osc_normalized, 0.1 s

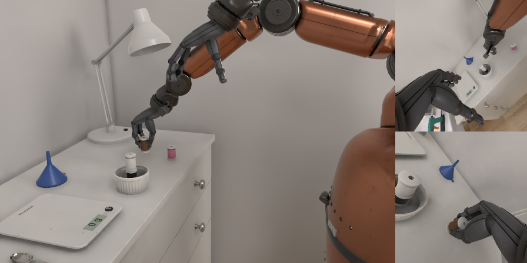R 696 -148 880, 0 -1 -100, 100 0 0, 11, tips 12 25 104, 18 49 106, 3 49 106, -11 42 102. L 475 38 1109, 0 0 -100, -100 0 0, 81, tips 13 10 103, 18 -89 104, 3 -89 105, -11 -90 102. Camera 264 737 1230, 28 -91 -31, -96 -29 -1

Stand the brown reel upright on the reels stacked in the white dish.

[-0.015, 0.120, 0.086, 0.000, 0.000, 0.000, 1.00, 0.000, 0.000, 0.000, 0.000, 0.000, 0.000, 0.000, 0.000, 0.000, 0.000, 0.000, 0.000, 0.000, 0.000, 0.000, 0.000, 0.000, 0.000, -1.00, 0.000, 0.000, 0.000, 0.000, 0.000, 0.000, 0.000, 0.000, 0.000, 0.000, 0.000, 0.000]
